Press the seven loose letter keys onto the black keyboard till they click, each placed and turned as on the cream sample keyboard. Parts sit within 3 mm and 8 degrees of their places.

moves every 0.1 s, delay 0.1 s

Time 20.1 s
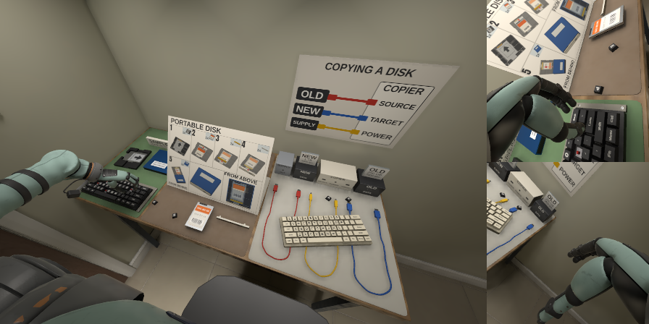C547 R637598253500600500531500595081t513490603i518589604m503590605e613593172 L392638340499600501409499458025t513480604i520441605m506442605e374570264 E519543

L554498479500507498500e498493496
L554499479
L552503479
L548509480
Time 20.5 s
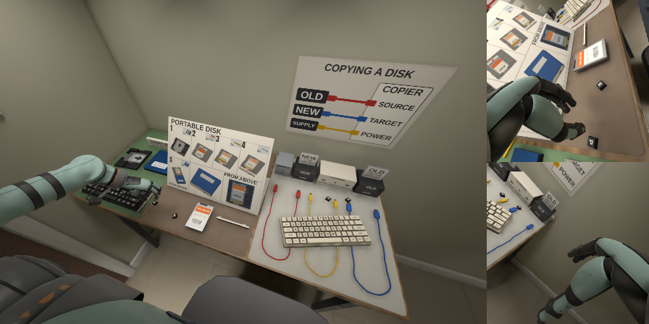C547 R637598254500600500531500595081t513490603i518589604m503590605e613594172 L416639331499600501404500471026t513480604i520441605m506442605e373568263 E519543

L534517487
L518522493
L508519497
L502512498
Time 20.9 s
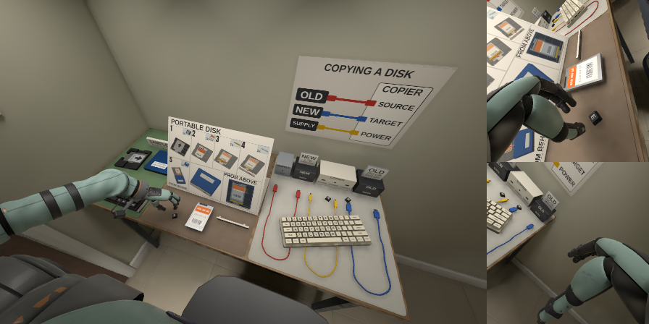C547 R637598253500600500531500595081t513490603i518589604m503590605e613594172 L431647325500600500404500471026t513480604i520441605m506442605e374574264 E519543

L500505499
hold
hold
hold
hold
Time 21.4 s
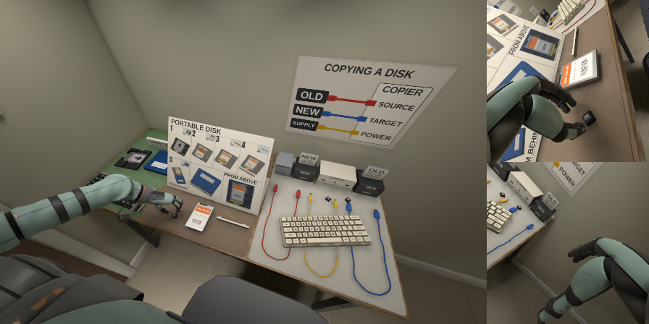C547 R637598254500600500531500595081t513490603i518589604m503590605e613594172 L432650325500600500404501471026t513480604i520441605m506442605e375576264 E519543

hold
L499499500
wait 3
L500501498t500498500i499501500
L501503497t500494499i499503500m500502500
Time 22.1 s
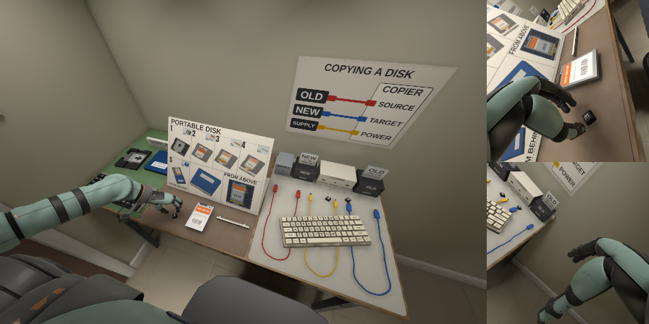C547 R637598254500600500531500595081t513490603i518589604m503590605e613594172 L431650325500600500404501471026t513480604i520441605m506442605e375576264 E519543

L501506497500501500500t500498500i500501500m500500501
L501508496500502500500t500495499i500502500m500502500
L501509497t500502500i501500500m500501500
L501508498500501500500
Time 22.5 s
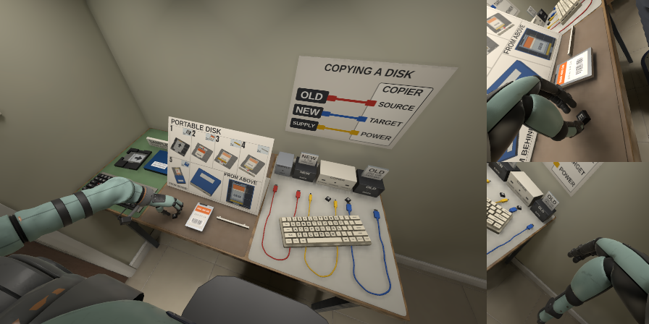C547 R637598254500600500531500595081t513490603i518589604m503590605e613594172 L432653324500600500404501472020t513476604i520443605m506442605e375578263 E519543

L500506499t500503501
L500503500500501501500
L500500500i499500500
hold
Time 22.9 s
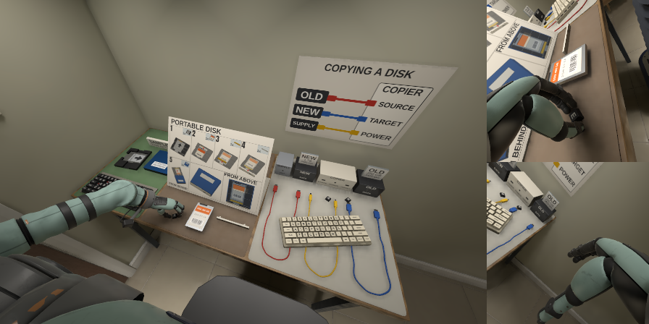C547 R637598254500600500531500595081t513490603i518589604m503590605e613594173 L432656324500600500404500474022t513478604i521443605m506443605e376581264 E519543

hold
Lt500495500i500505500m500505500
hold
L500500499500500499500t500495500i500505500m500505500
Lt500493499i500505500m500505500
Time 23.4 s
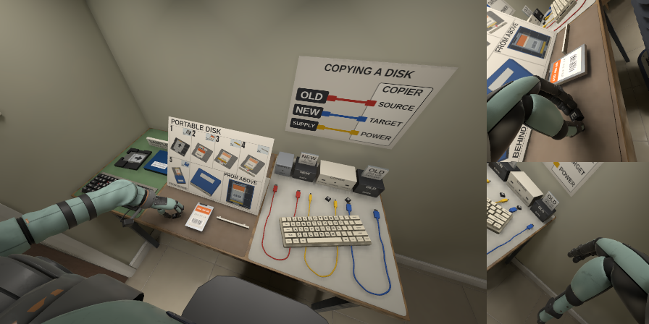C547 R637598254500600500531500595081t513490603i518589604m503590605e613594173 L432656324500600500404500474017t513477605i520447605m506447605e376581264 E519543

L500500500t500493499i500505500m500505500
Lt500492499i500505500m500505500
Lt500495498i500501499m500501499
Lt501492498i499502499m500502499
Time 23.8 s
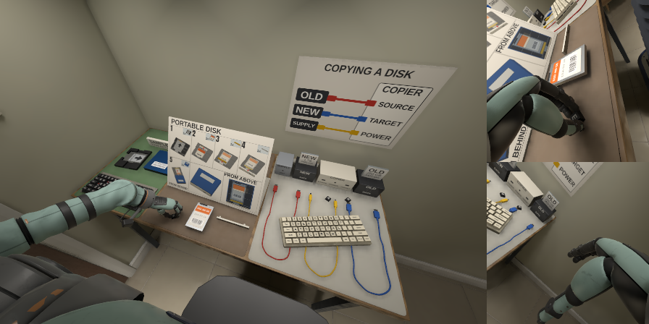C547 R637598254500600500531500595081t513490603i518589604m503590605e613594173 L432656323500600500404500474012t513476605i520451605m506451605e376581264 E519543

L500499500
L501493500500499500500t501491498i500503499m499503499
L500487500500497500500i500504499
L499480501500492500500
L497475501500487500500
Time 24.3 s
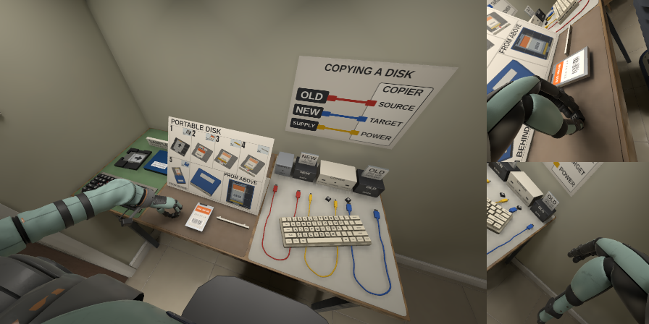C547 R637598253500600500531500595081t513490603i518589604m503590605e613594172 L432653323500600500404500471011t513474605i520450605m505450606e375578263 E519543

L491472503500482500500
L484472506500477500500
L476479511500474499500
L469488514500472499500
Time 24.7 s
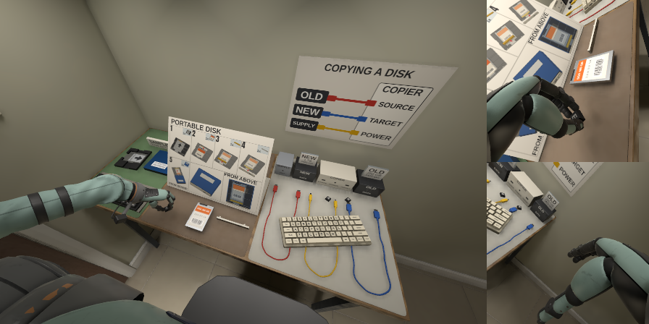C547 R637598254500600500531500595081t513490603i518589604m503590605e613594172 L428642325500600500416499447011t513474605i520451606m505450606e372564262 E519543

L465494516501472500500
L464497516501473501500
L463498517500474501500
L462499517500473500500
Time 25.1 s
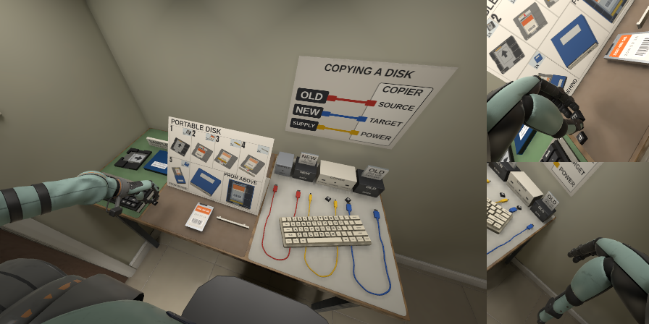C547 R637598254500600500531500595081t513490603i518589604m503590605e613594172 L411639333500600500449500414011t513474605i520451606m505450606e370556259 E519543

L462500517500472500500
L461499517500471501500
L460499517500471501500
L460499518501471501500
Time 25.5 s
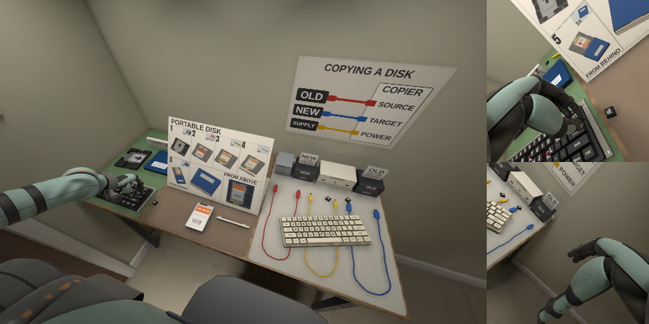C547 R637598254500600500531500595081t513490603i518589604m503590605e613594173 L395639341501600500489500401011t513474605i520451606m505450606e371564255 E519543

L461500517500471501500
L461500517500471501500
L461499517500471502500
L462499517500471502500t500493499m500504498
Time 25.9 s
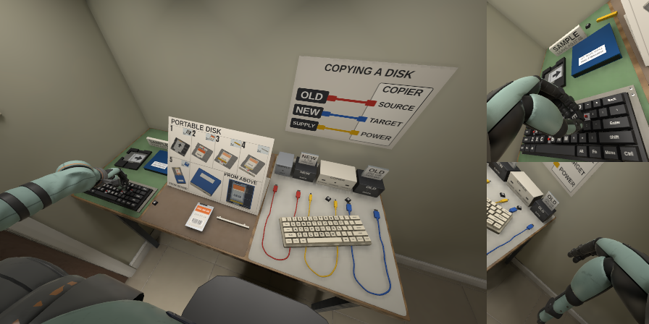C547 R637598254500600500531500595081t513490603i518589604m503590605e613594172 L377639348501600500533500406011t513474605i520451606m505450606e372571258 E519543

L462500517500471501500
L462500517500471501500
L462500517500472501500
L464502516500474501500
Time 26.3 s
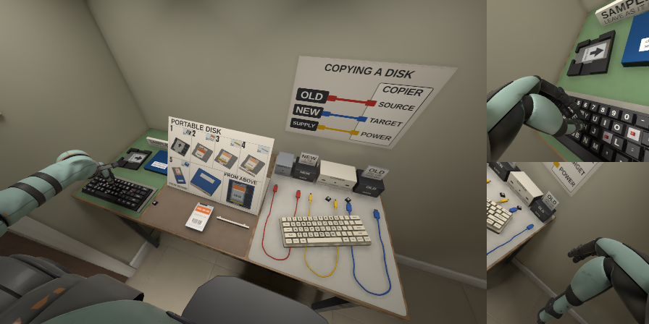C547 R637598254500600500531500595081t513490603i518589604m503590605e613594172 L362639355501600500566499425011t512475605i520451606m505451605e375576265 E519543

L471505513500476501500
L478508510500479501500
L486511506499484501500
L493512503499488501500
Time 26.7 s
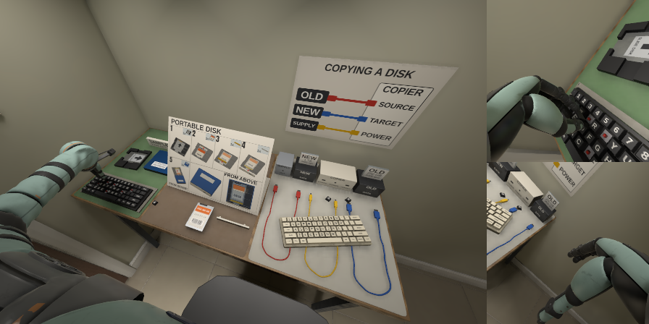C547 R637598253500600500531500595081t513490603i518589604m503590605e613594172 L348642362501600501590499457011t512475605i520451606m505451605e384583280 E519543

L497510501500492501500
L500507499500495501500
L501503499500497501500
hold
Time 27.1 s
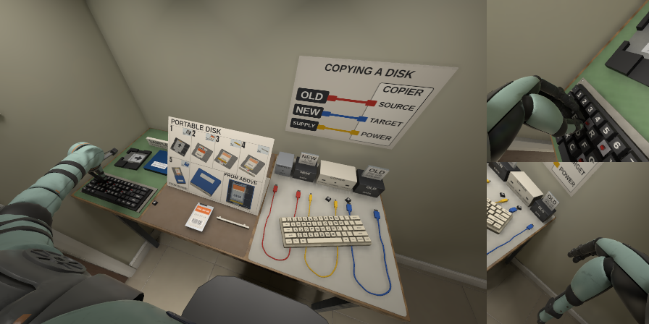C547 R637598253500600500531500595081t513490603i518589604m503590605e613594172 L346646362501600500594499466011t512475605i520451606m505451605e386585283 E519543

hold
hold
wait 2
L501498498
hold
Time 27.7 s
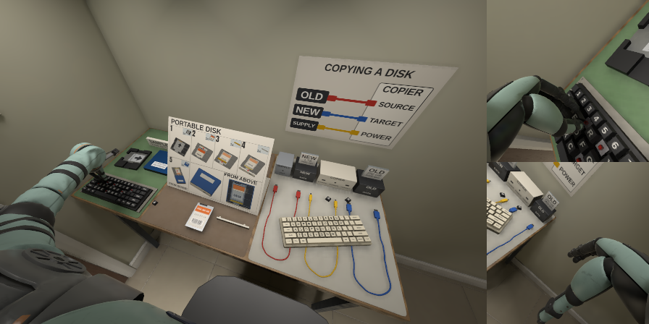C547 R637598253500600500531500595081t513490603i518589604m503590605e613594172 L347647362500600500595500467011t512475605i520451606m505451605e387585284 E519543

hold
hold
L500500500
L500501500
L500502499
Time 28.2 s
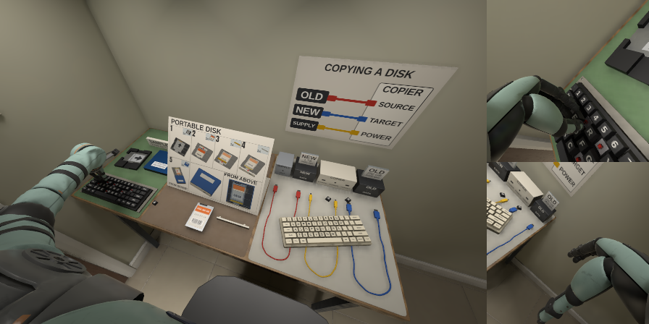C547 R637598253500600500531500595081t513490603i518589604m503590605e613594172 L347647362500600500595500467011t512475605i520451606m505451605e387586284 E519543

L500503499
L501504499
L501503499
L500502499
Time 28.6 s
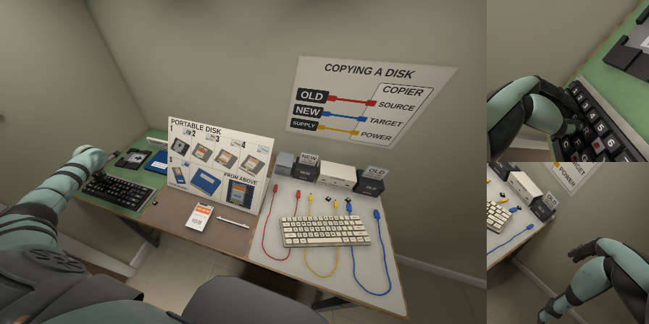C547 R637598253500600500531500595081t513490603i518589604m503590605e613594172 L347649362500600500595500467011t512475605i520451606m505451605e388587284 E519543

Lt500494498i499503499m500502499
Lt500498500i500501500m500501500
Lt500501500i500499500m500499500
Lt500501500i500499500m500499500
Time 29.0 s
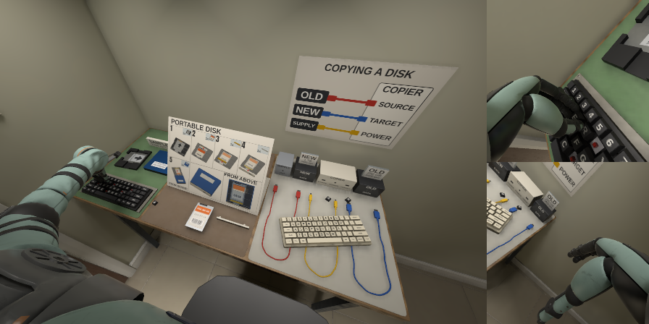C547 R637598253500600500531500595081t513490603i518589604m503590605e613594172 L347650362500600500595500467012t512475605i520450606m505450606e388587284 E519543

Lt500502500i500498500m500498500
Lt500503500i500497500m500498500
L500499500t500504500i500497500m500497500
hold
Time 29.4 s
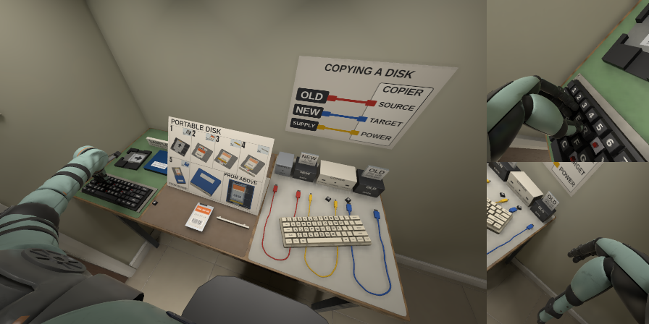C547 R637598253500600500531500595081t513490603i518589604m503590605e613594172 L347650362500600500595500467017t512477605i520448606m505448606e388587284 E519543

Lt501503500
Lt501503500
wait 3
L501498498
L502497496t500494499i500504499m500504499
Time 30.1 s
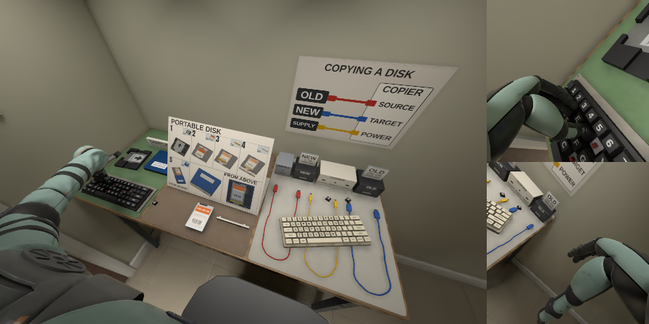C547 R637598253500600500531500595081t513490603i518589604m503590605e613594172 L347650362500600500595500467022t513481605i520446606m505446606e388587284 E519543

Lt500491499i500507499m500506499
L500497499i500506500
L500497499500499500500t500494500i500504500m500504500
Lt500496500i499505500m500504500
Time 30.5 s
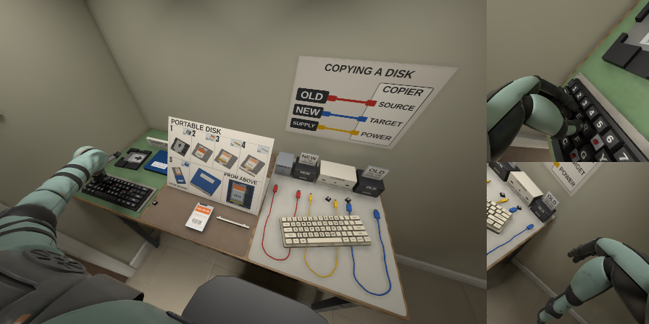C547 R637598253500600500531500595081t513490603i518589604m503590605e613594172 L347650361500600500595500467010t513474604i521452605m505451605e387587283 E519543

Lt500496500i499505500m500504500
Lt500495500i500504500m500504500
Lt500495500m500504500
L500499500t500495500
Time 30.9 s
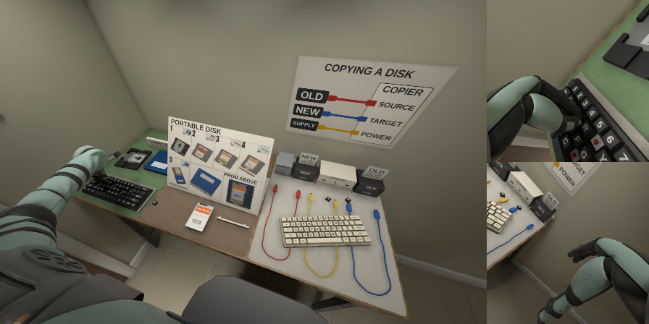C547 R637598253500600500531500595081t513490603i518589604m503590605e613594172 L347649361500600500595500468000t513469605i520457606m505456605e387587283 E519543

L500500500t500498499i499502499m500501499
L500501499t500494498i499504499m500503499
L500502499t501489496i498506498m499505498
L500503499500499500500t500496499i499503499m500502500
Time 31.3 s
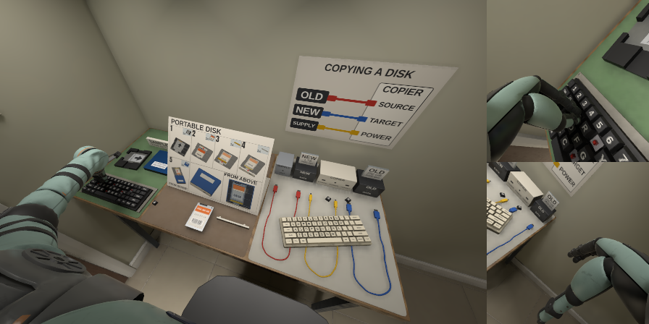C547 R637598253500600500531500595081t513490603i518589604m503590605e613594172 L347650362500600500595500468000t513466604i520459605m505458605e388587284 E519543

L500504499t501493498i499504499m500502499
L500505499
hold
hold
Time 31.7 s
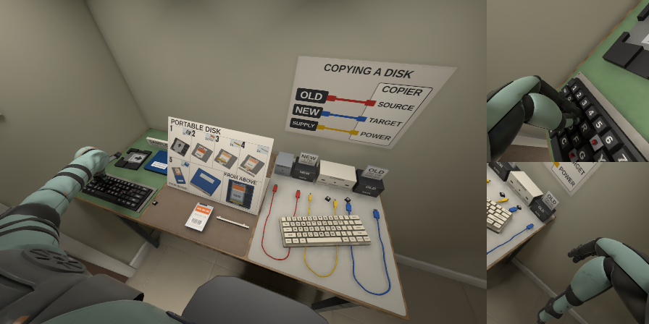C547 R637598254500600500531500595081t513490603i518589604m503590605e613594173 L347650362500600500595500469000t513466605i520460605m505459604e388587285 E519543

L500496499t501494498
L500487499500503499500t500498499i500497501m500497500
L500476500500511499500t500508500i501490501m500489501
L499468499500519500500t500514500i501485501m501486500
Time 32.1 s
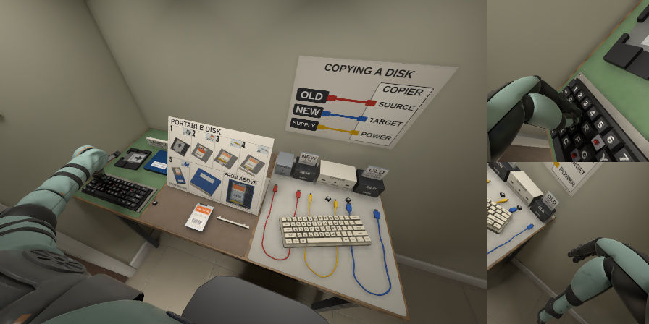C547 R637598253500600500531500595081t513490603i518589604m503590605e613594172 L347647361500600500594500465000t513466604i520458605m505457605e385585281 E519543

L500459498500526500500i501485499m500486500
L500453498500531500500i500489499
L500451499500532500500t500504500
L501451500500532499500i499498500
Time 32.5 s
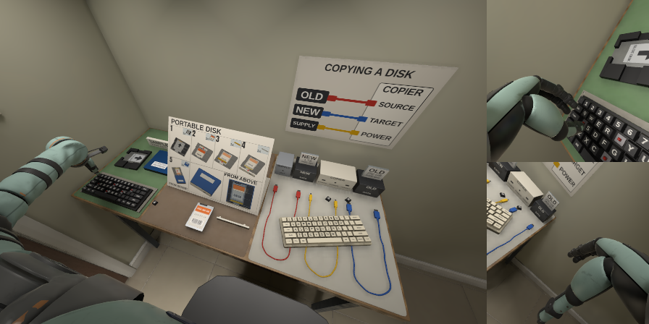C547 R637598253500600500531500595081t513490603i518589604m503590605e613594172 L347632361500600500576500435022t512478605i521444605m506443605e378576274 E519543

L506452498500533499500
L513455495500533499500
L525466491500532499500
L536479487500532500500
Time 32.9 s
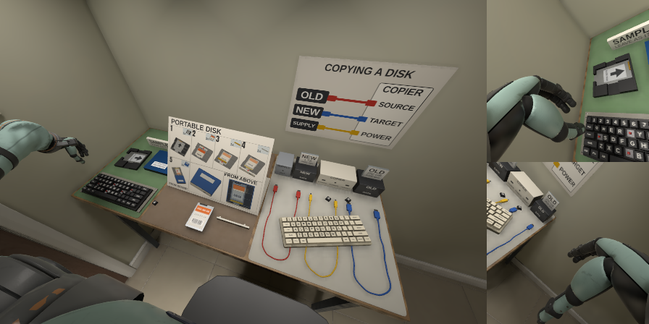C547 R637598253500600500531500595081t513490603i518589604m503590605e613594172 L352610360500600500530500404026t513480605i520442605m505441605e373564265 E519543

L542489484500533500500
L544496483500533499500
L544499483500533499500
L544499484499533499500
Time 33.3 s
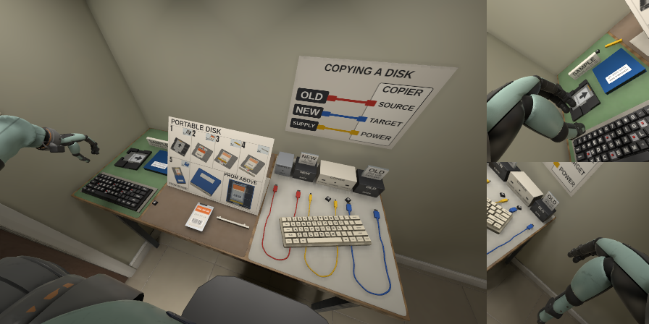C547 R637598254500600500531500595081t513490603i518589604m503590605e613594173 L370606353499600501480500402026t513480605i520442605m505441605e372568258 E519543

L545499484499532499500
L545498484499532499500
L544499483499533498500
L544501483499533498500
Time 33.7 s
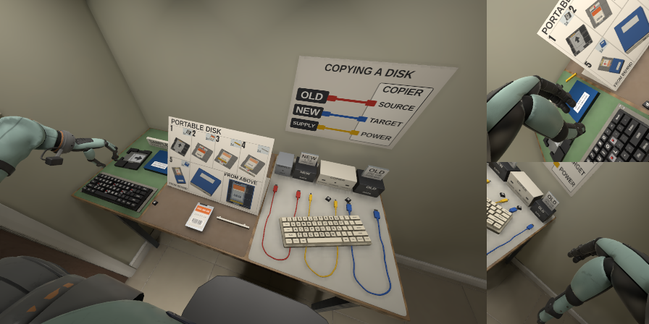C547 R637598254500600500531500595081t513490603i518589604m503590605e613594172 L390606346499600500436500423026t513480605i520442605m505441605e372571258 E519543

L542508485500533499500
L536519487500533499500
L525531491499533499500
L513540496499532500500e513524522
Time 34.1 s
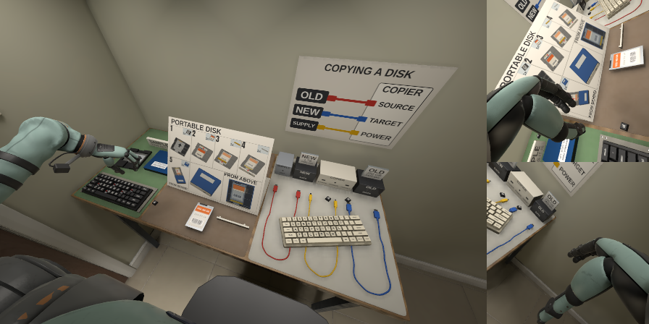C547 R637598254500600500531500595081t513490603i518589604m503590605e613594173 L406613340500600501407500464026t513480605i520442605m505441605e375576264 E519543

L505544498500532500500
L501545499500532499500
L500544500500531500500
L501542500500530501500
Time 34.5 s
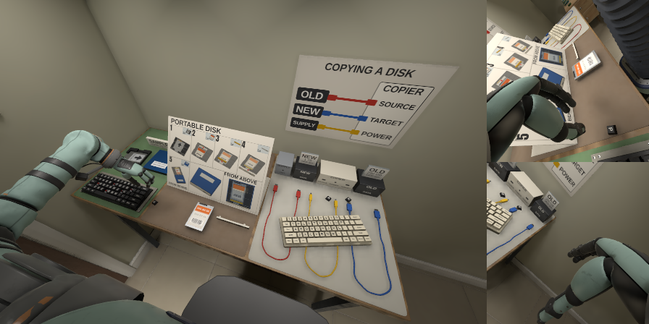C547 R637598253500600500531500595081t513490603i518589604m503590605e613593172 L408630339501600500400501507026t513480605i520442605m505441605e380584272 E519543

L501534499500525501500
L500526499501519501500
L500517499501513501500
L500509499500508501500
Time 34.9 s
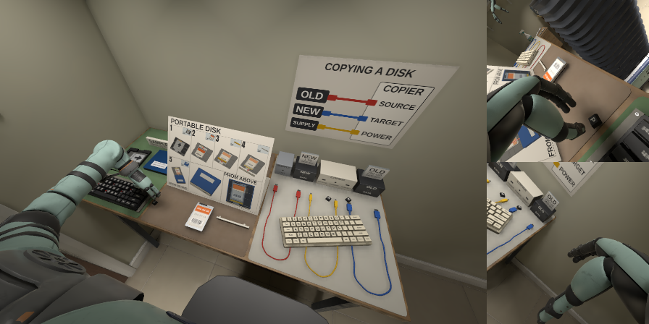C547 R637598253500600500531500595081t513490603i518589604m503590605e613593172 L409648339501600500412501547026t513480605i520442605m505441605e390591283 E519543

hold
L500500499
hold
hold
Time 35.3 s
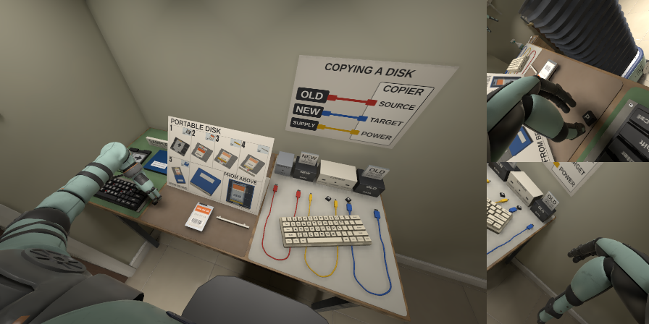C547 R637598253500600500531500595081t513490603i518589604m503590605e613593172 L409650339500600500414500551026t513480605i520442605m505441605e391592284 E519543

L499500499t500498500i500501500m500502500
L498503498t500495499m500501500
L498506496t500499500
L498508496t500497499
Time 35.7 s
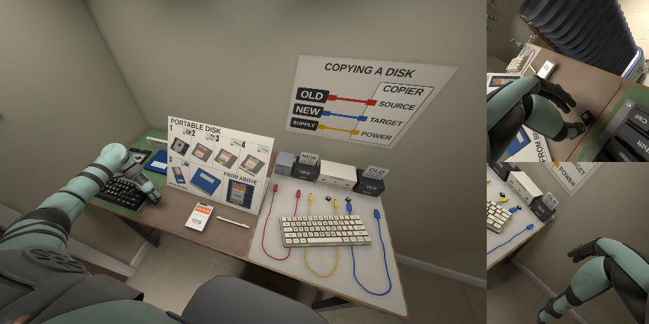C547 R637598253500600500531500595081t513490603i518589604m503590605e613593172 L408651339500600500414500551023t513478604i520442605m505442605e391592283 E519543

L498508497t501493499i500503500m500503500
L499508498t500499500i500500501m500500501
L500505499t500503501
L500502499i500499500m500499500
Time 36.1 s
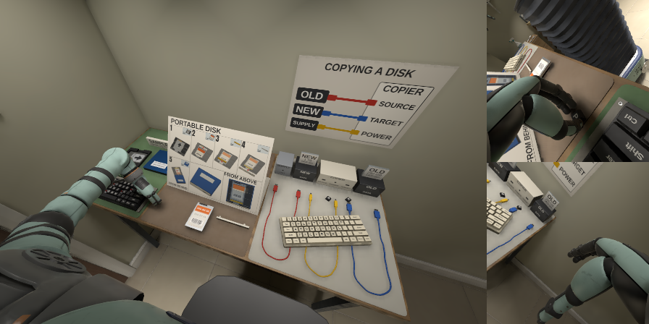C547 R637598253500600500531500595081t513490603i518589604m503590605e613593172 L408655338500600500414500551018t513474604i520443606m505443605e392595283 E519543

hold
L500500499
hold
hold
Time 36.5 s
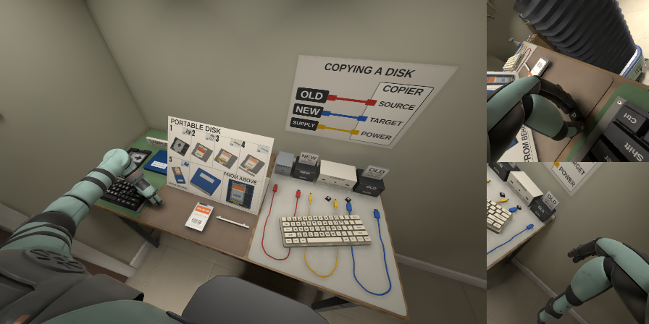C547 R637598253500600500531500595081t513490603i518589604m503590605e613593172 L408656338500600500414500551022t513477604i520443605m505443605e392595283 E519543

Lt500495500i500505500m500505500
L499499500
Lt500495500i500505500m500505500
L500499499500500499500t500494500i500505500m500505500
Lt500494500i500505500m500505500
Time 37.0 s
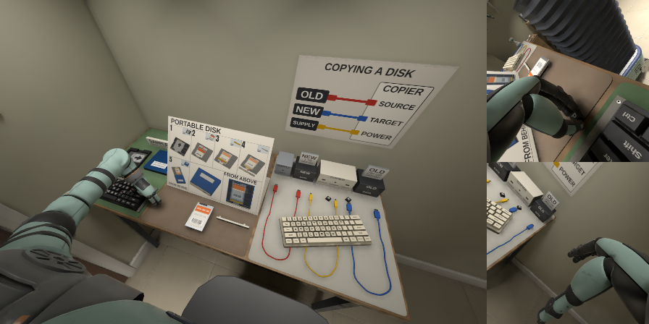C547 R637598253500600500531500595081t513490603i518589604m503590605e613593172 L407656338500600500414500551014t513475605i520448606m505449605e392595283 E519543

Lt500498499i500506500m500505500
Lt500493498i500502499m500501499
Lt500491497m500501498
L500498499
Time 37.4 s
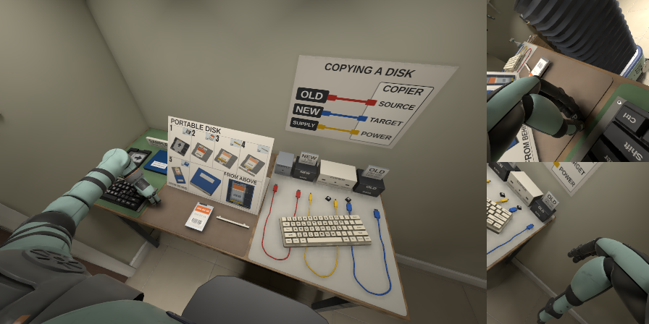C547 R637598253500600500531500595081t513490603i518589604m503590605e613593172 L407656338500600500414500551012t513475605i520450606m506450605e392595283 E519543

L500493499500499500500t501491498i499502499m500502499
L500487500500496500500t501493498
L499486499500491500500
L499489499500486500500
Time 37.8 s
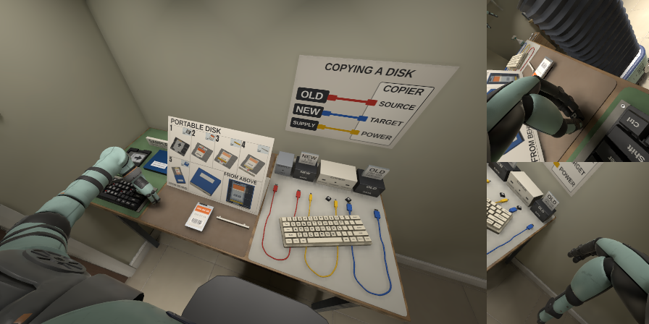C547 R637598253500600500531500595081t513490603i518589604m503590605e613593172 L408652338500600500412500547011t513473605i520449606m506449605e391594282 E519543

L499489500500481500500
L499488500500476499500e490501480
L498487499500474499500e490501477
L497486500500473500500
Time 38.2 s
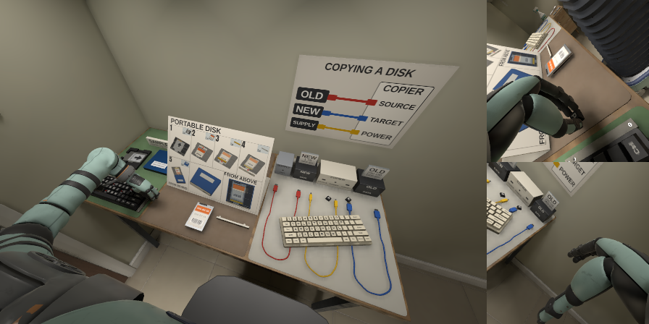C547 R637598253500600500531500595081t513490603i518589604m503590605e613593172 L407647338500600500401500511011t513473605i520449606m506449605e385592273 E519543

L496486501500473500500
L495488502501473500500
L493489502501473500500
L492490503500473499500
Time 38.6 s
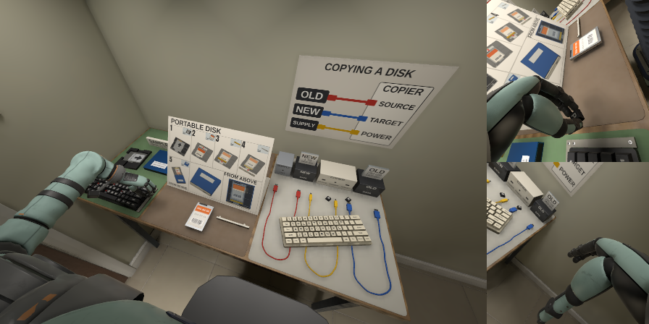C547 R637598253500600500531500595081t513490603i518589604m503590605e613593172 L405642339500600500405500469011t513473605i520449606m506449605e381591263 E519543

L491491504500473499500i500504499m499504499
L490493504500474500500
L489494504500474500500e498501484
L489496505501473500500
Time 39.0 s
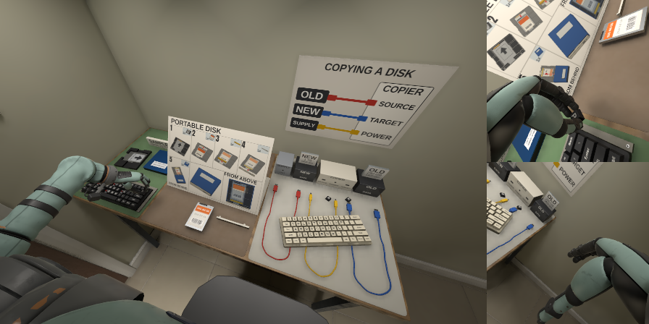C547 R637598253500600500531500595081t513490603i518589604m503590605e613593172 L400639341500600499426500433011t513473605i521450606m505449606e379590256 E519543

L488497505501473500500
L488498505500473500500
L489498505500474500500
L490498505500474501500
